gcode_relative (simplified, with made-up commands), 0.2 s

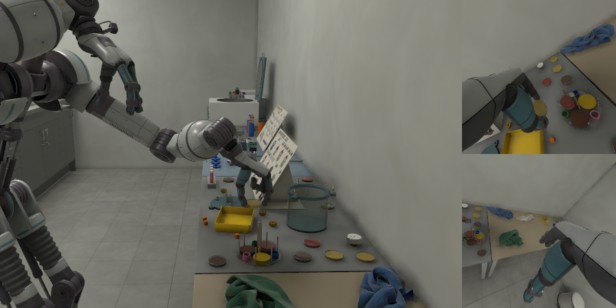R 527 -305 1298, -1 0 -100, 87 -50 -1, 119, tips 21 -14 152, 30 130 154, 6 130 155. L 837 15 952, 0 0 -100, -96 -29 0, 30, tips 22 -23 153, 22 -90 155, 9 -56 79. Base. Camera 977 -1233 1417, -17 96 -24, 98 18 1

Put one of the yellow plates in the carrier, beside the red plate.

T2 G91 G1 X15.3 Y-46.9 Z6.9 A0.0 B0.0 C0.9 S14.2
